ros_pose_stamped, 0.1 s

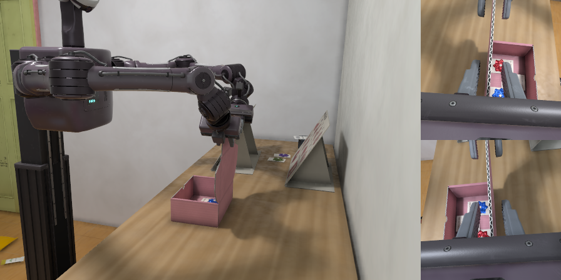R 603 -57 254, -1 77 -64, 100 0 -2, 30. L 601 53 254, -1 -77 -64, -100 0 2, 30. Base. Camera 819 -1079 503, -24 94 -23, 97 25 2
right_pose: {position: {x: 0.6025, y: -0.0570, z: 0.2543}, orientation: {x: -0.644, y: -0.638, z: -0.292, w: 0.306}}
right_gripper: {position: 0.0303}
left_pose: {position: {x: 0.6009, y: 0.0529, z: 0.2543}, orientation: {x: 0.645, y: -0.636, z: 0.293, w: 0.306}}
left_gripper: {position: 0.0301}
base: {forward: 0.0000, left: 0.0000, turn_left: 0.000}

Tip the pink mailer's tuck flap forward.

right_pose: {position: {x: 0.6013, y: -0.0572, z: 0.2544}, orientation: {x: -0.642, y: -0.639, z: -0.296, w: 0.303}}
right_gripper: {position: 0.0003}
left_pose: {position: {x: 0.5997, y: 0.0527, z: 0.2545}, orientation: {x: 0.644, y: -0.638, z: 0.296, w: 0.302}}
left_gripper: {position: 0.0001}
